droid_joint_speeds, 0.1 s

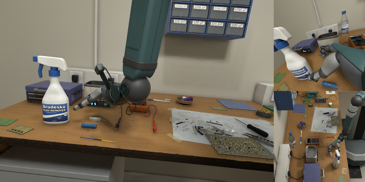R joints 43 90 82 -57 70, 551 -401 76, 85 -3 -52, -4 -100 0, 79, tips 15 0 125, 21 93 125, 4 94 125. Torso joints 816. Camera 351 114 259, 4 -97 -24, -100 -6 7

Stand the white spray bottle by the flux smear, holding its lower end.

[0.17, -0.28, 0.54, -0.27, -0.02, 0.18, 0.000, 0.000, 0.000, 0.000, 0.000, 0.000, 0.000, 0.000, 0.000, 0.000]
